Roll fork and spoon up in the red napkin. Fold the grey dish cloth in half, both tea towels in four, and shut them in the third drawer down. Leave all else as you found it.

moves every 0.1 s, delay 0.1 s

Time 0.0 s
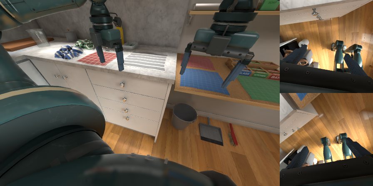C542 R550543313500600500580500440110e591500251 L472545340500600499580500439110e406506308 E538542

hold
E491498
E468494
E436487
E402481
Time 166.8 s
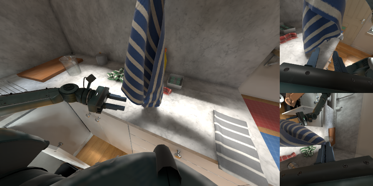C543 R508481329417555512444417497002e589506285 L488577313597524496496500400039e376548270 E512542

hold
hold
hold
hold
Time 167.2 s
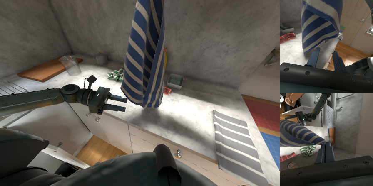C543 R508481329417555512444417497002e589506285 L488577313597524496496500400039e376548270 E512542

L500500501
hold
hold
hold
L500505500500501498494
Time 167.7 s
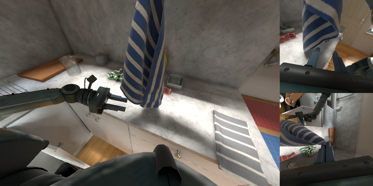C543 R508481329417555512444417497002e589506285 L488577313597524496496500400039e376548270 E512542

L501509500500503496500
L502512500500504495494
L504512500500504495494
L505511500499504495493
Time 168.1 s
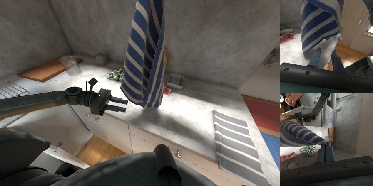C543 R508481329417555512444417497002e589506285 L488580313598520492492500400032e377551272 E512542

L506509500499504494500
L507507500499505494500e508520507
L509504500499505495500
L514502499499505496500
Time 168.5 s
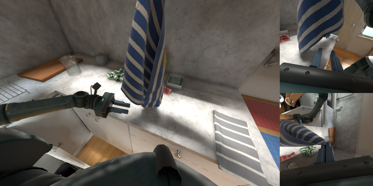C543 R508481329417555512444417497002e589506285 L491584313598511486486500401025e380558275 E512542

L519501498499505497500e513522510
L522501497499505497500e515526509
L522501497499504497500e516525509
L520500497500504497500e516522508
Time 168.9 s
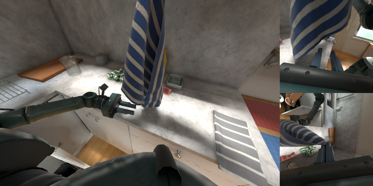C543 R508481329417555512444417497002e589506285 L499585313597505478478500402025e387570281 E512542

L517499497500504497500e515520506
L511499498499503497500e512515503
L506498498499503498500e508511501
L503495499e504506500
